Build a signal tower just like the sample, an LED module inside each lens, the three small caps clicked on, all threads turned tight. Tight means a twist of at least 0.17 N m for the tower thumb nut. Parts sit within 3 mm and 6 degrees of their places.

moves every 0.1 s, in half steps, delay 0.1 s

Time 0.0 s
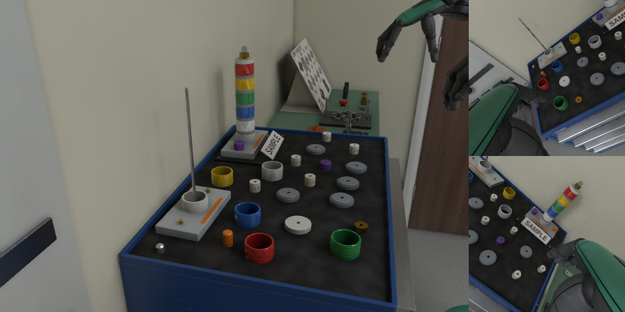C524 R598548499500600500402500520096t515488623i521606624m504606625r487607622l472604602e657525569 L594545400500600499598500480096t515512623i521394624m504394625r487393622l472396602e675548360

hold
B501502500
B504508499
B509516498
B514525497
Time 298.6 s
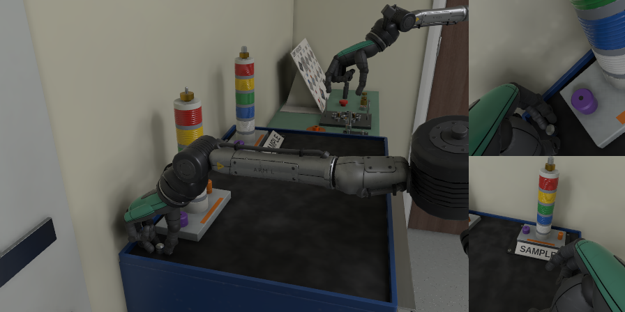C524 R564570511479587454409500540039t515509625i515584626m506544574r490540566l479539559e679531547 L462609399500600500590500457016t515469625i524438626m506438626r490460566l478461560e561553359

Lt500493500i500506500m500505500
Lt500492499i500506500m500506500
L498502500t500495499i500502500m500501500
L498500500t501489496i499504498m500503497l500500499
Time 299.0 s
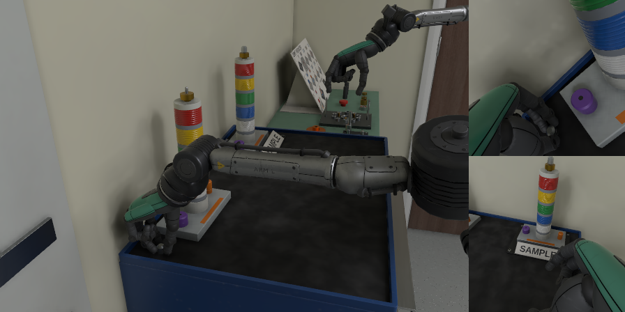C524 R564570511479587454409500540039t515509625i515584626m506544574r490540566l479539559e679531547 L462609399500600500590500457008t515467626i524444626m506444626r490460566l478461560e561553359

L500498500t502483494i498506497m500506496r500500497l501500497
L500498500t502480492i497509496m499509495
Lt502481493r500500497l501499497
Lt502482494i498510496r500500497l501499497
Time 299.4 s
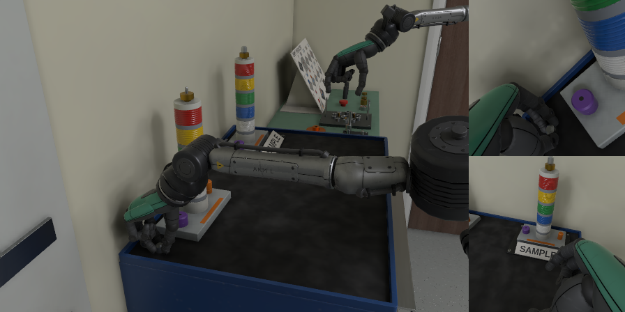C524 R564570511480587454409500540039t515509625i515584626m506544574r490540566l479539559e679531547 L462609399500600500590500457006t515464624i524443626m506443625r490460563l479461557e561553359

Lt502483494m500509496
Lr500500497l500500498
hold
L500490500r500499497l500500498e499486494
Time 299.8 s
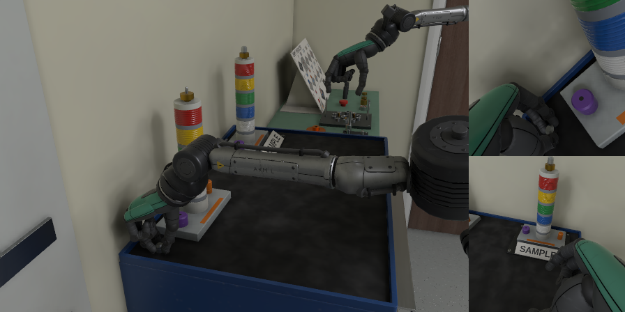C524 R564570511479587454409500540039t515509625i515584626m506544574r490540566l479539559e679531547 L462609399500600500590500457005t515464624i524444625m506444625r490460560l479460554e561553359

L500474500e499480490
L504452499500498500500e500480482
L510434503500496500500r499499499l500499499
L519420509500492500500
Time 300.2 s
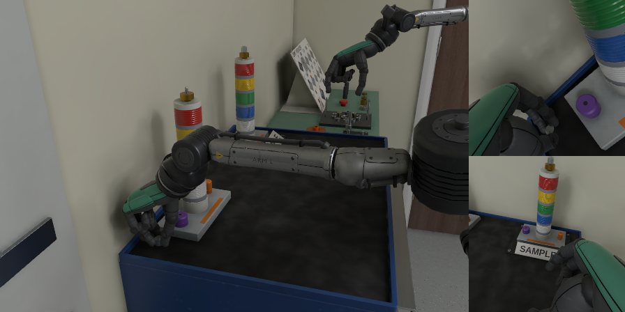C524 R564570511480587454409500540039t515509625i515584626m506544574r490540566l479539559e679531547 L462604399500600500591500458005t515464624i525444625m506444625r490459557l479460552e561549356

L530410514500488500500
L539406519500488500500i497510496r500499499l500499499
L543406522500488500500
L540404525498486500500
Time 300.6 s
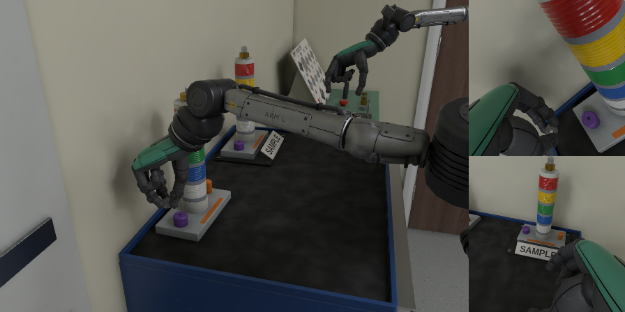C524 R564570511480587454409500540039t515509625i515584626m506544574r490540566l479539559e679531547 L468585402499600501593501464005t515464624i524444625m506444625r490458557l478459551e562543348

L532402528500486498500e497456505
L521402533500488498500e493450521
L511402537500488498500
L503404538500486500500
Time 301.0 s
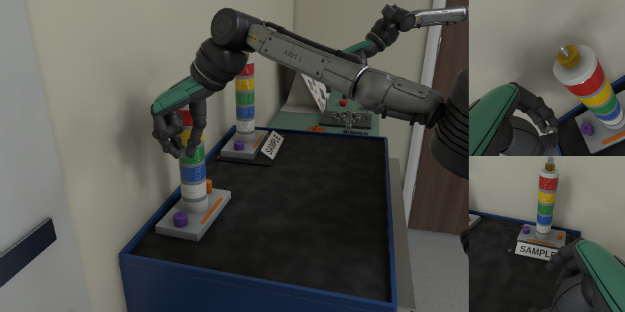C524 R564570511479587454409500540039t515509625i515584626m506544574r490540566l479539559e679531547 L475564408499600501596501474005t515464624i524444625m506444625r490458556l478458551e562534348

L496402541500486500500
L494412545498488500500
L495426549498490500500
L496456547500490500500
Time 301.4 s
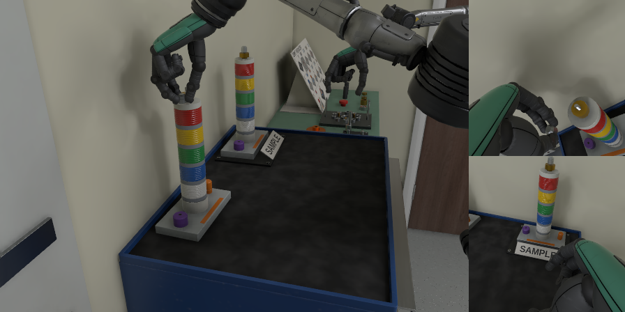C524 R564570511479587454409500540039t515509625i515584626m506544574r490540566l479539559e679531547 L475544417500600501599500483005t514464624i524444625m506444625r490458556l478458551e560524361

L500490542500492500500
L500508528
hold
L500502500500500502500
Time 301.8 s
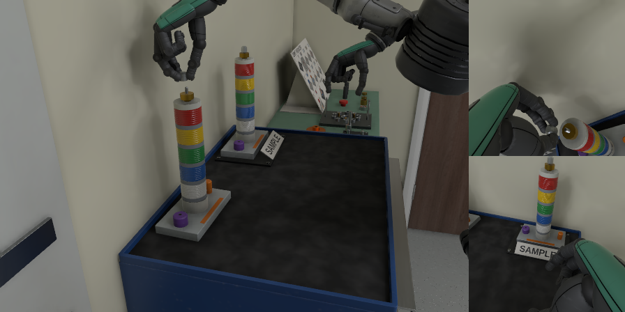C524 R564570512479587454409500540039t515509625i515584626m506544574r490540566l479539559e679531547 L474539426500600500599500489005t514464624i524444625m506444625r490458556l478458551e560520373

hold
hold
L500500502
L503502508
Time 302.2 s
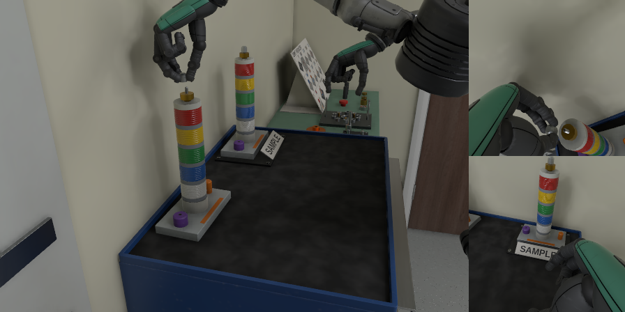C524 R564570511479587454409500540039t515509625i515584626m506544574r490540566l479539559e679531547 L474539426500600500599500489005t514464624i524444625m506444625r490458556l478458551e560520372

L504506514
L504508514
L503506510
L503504504
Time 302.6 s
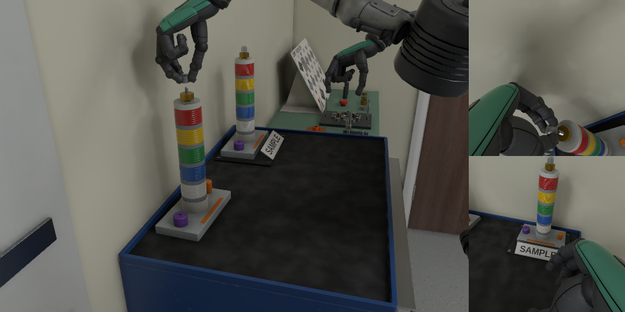C524 R564570511479587454409500540039t515509625i515584626m506544574r490540566l479539559e679531547 L475540428500600500599500489005t514464624i524444625m506444625r490458556l478458551e560521373

hold
L500502500
hold
hold
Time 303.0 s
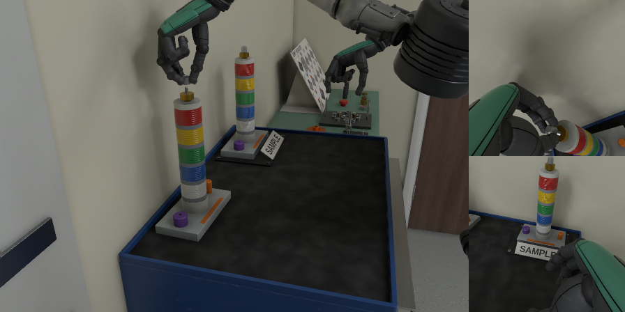C524 R564570511479587454409500540039t515509625i515584626m506544574r490540566l479539559e679531547 L475541429500600500599500489005t514464624i524444625m506444625r490458556l478458551e560521374

hold
L500500498
L500502498
L500508498
L502512500
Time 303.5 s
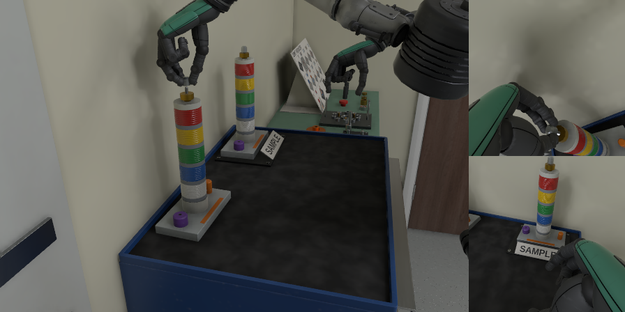C524 R564570511479587454409500540039t515509625i515584626m506544574r490540566l479539559e679531547 L475542429500600500599500489005t514464624i524444625m506444625r490458556l478458551e560522373

L502508500
hold
L500500500
hold
Lt501487496i498508497m500506497r500499500
L500502500t500496499i499503499m500502499
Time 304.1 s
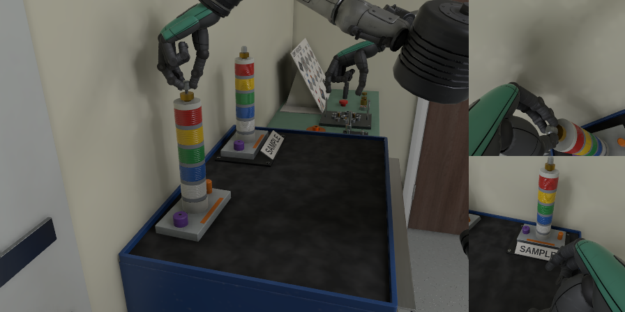C524 R564570511479587454409500540039t515509625i515584626m506544574r490540566l479539559e679531547 L475543429500600500599500489005t514464624i524444625m506444625r490458556l478458551e560522373

L500504500t500501500i500499500m500499500r500501500
Lt500501500i500499500m500499500r500501500
L500500500500498500500t500501500i500498500m500498500
Lt500502500i500498500m500498500
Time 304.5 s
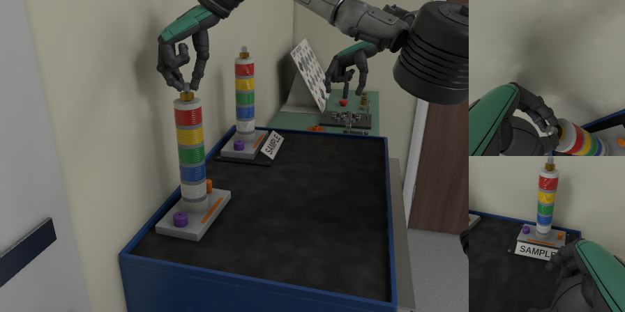C524 R564570511479587454409500540039t515509625i515584626m506544574r490540566l479539559e679531547 L475544429500600500599500489009t514466625i524442626m506442625r490458556l478458551e560523372

L502498500500500500500t501505500i500494500m500494500r500500501l500501501
L500494498r500502503
L500488498t501502500i500497500r500501506l501502505
L498482500r500501504l501501504
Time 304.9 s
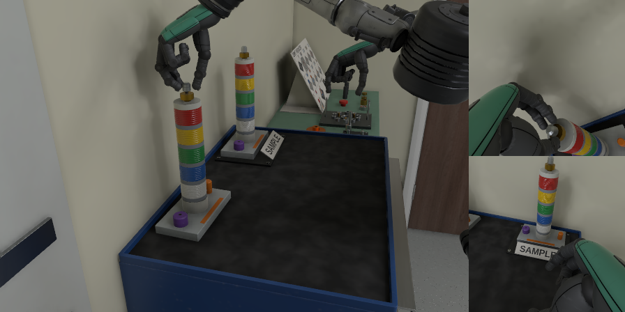C524 R564570511479587454409500540039t515509625i515584626m506544574r490540566l479539559e679531547 L475544429500600500599500489019t515470625i524437626m506437625r490459557l478459552e560522373

L498480500m501500500r500500503e503482510
L500486500r500500502l501501503
Lr500500502
L500500498r500500502l500501502
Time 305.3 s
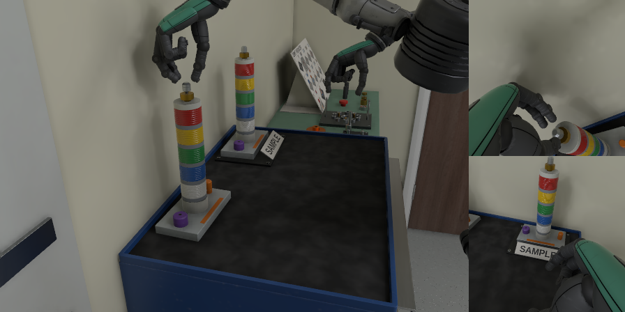C524 R564570511479587454409500540039t515509625i515584626m506544574r490540566l479539559e679531547 L475540429500600500599500489020t515470625i524436626m506436625r490460562l479461556e560520374

Lr500500502l500500502
Lr500500502
hold
Lt500493500i500506500m500505500
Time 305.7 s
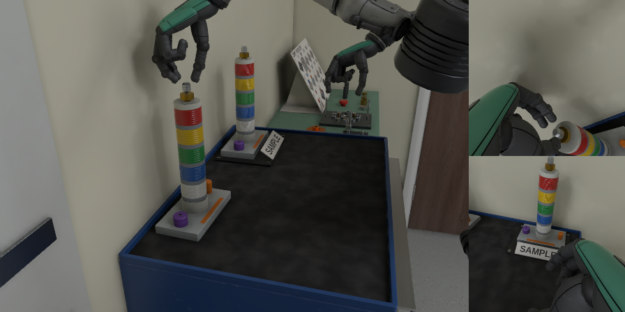C524 R564570511480587454409500540039t515509625i515584626m506544574r490540566l479539559e679531547 L474540429500600500599500489020t515470625i524436626m507436625r490460566l479461559e560520374

hold
Lt500493500i500507500m500505500
Lt500494500i500507500m500505500
Lt500494500i500507500m500505500
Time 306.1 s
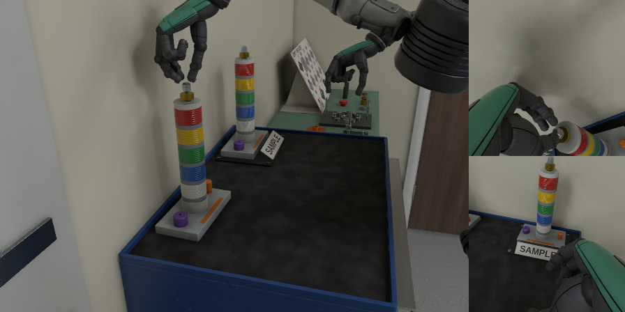C524 R564570511479587454409500540039t515509625i515584626m506544574r490540566l479539559e679531547 L474540429500600500599500489004t515462625i524444626m507442625r490460566l479461559e560520374

Lt500494499i500506499m500505500
L500502500t500497499i499503499
L500506500t501491497i498505498m499504498r500500499
L500512500t502480492i497510496m499508495r500500497l500499498
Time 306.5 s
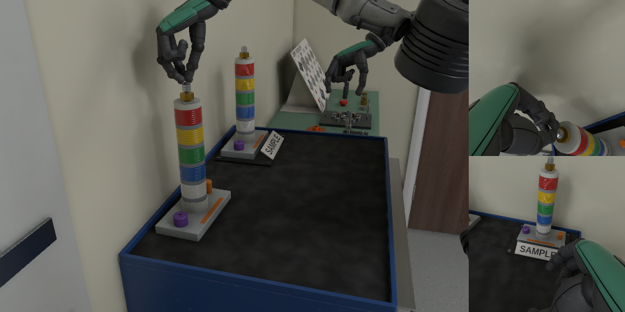C524 R564570511479587454409500540039t515509625i515584626m506544574r490540566l479539559e679531547 L474541429500600500599500489000t515458625i524449626m507447626r490460566l479461559e560520374

L500516500t502478490i497512495m499509495l501500497
L500520498t503480491r500500497l501499497
L498522498i497510496m499507497r500500497l501500498
L496522501t502488495i498508497m500504498r500500497l500500498
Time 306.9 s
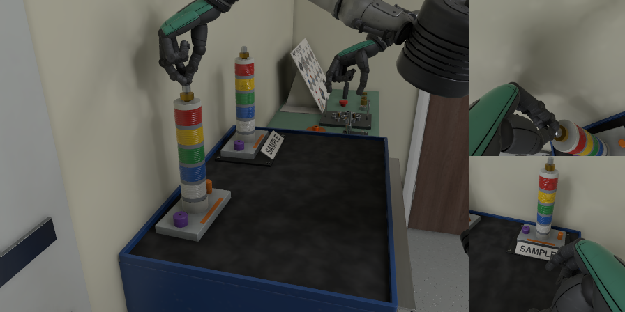C524 R565570511479587454409499540039t515509625i515584626m506544574r490540566l479539559e679531547 L475541429499600501599501489000t515454623i524449625m506449624r490460562l479460556e560521373

Lt501493498i498505498m500502499r500499498l500500498
L496516499t501496499i499504499m500501500r500499500l500499499
L494504501m500501500l500500501
L494494501r499500502
L498488500t501494498i498505498
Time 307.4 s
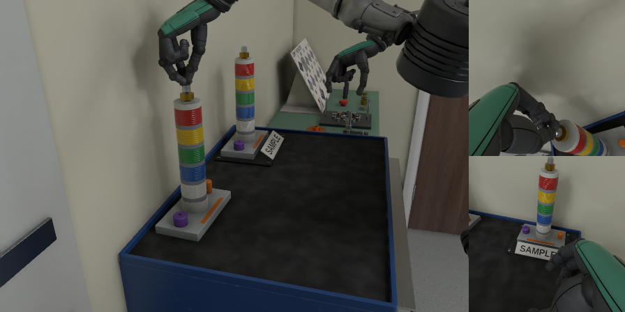C524 R565570511479587454409500540039t515509625i515584626m506544574r490540566l479539559e679531547 L475541429499600501599501489000t515455624i524449626m506448625r490459560l479460555e560521373

L502486498t501492497m500503498r500500501l500500501
L502490500t501491497i498505498
Lt502489496i498506497m500504498
Lt502488495i498507497r500500499l500500499
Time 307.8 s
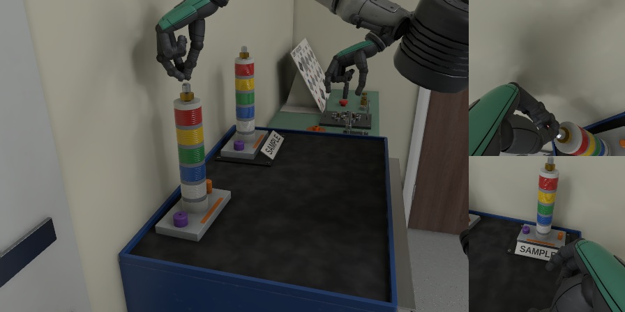C524 R564570511479587454409500540039t515509625i515584626m506544574r490540566l479539559e679531547 L475539429500600500599500489000t515455624i524449626m506448624r490459562l478460556e560519375

Lt502487495m500505498
Lt501491497i499506498m500504499r500500497l501499498
L502498498t501496499i499503499m500501500r500500498
L502484498t500506500i501494501m500493501r499500500l501500500
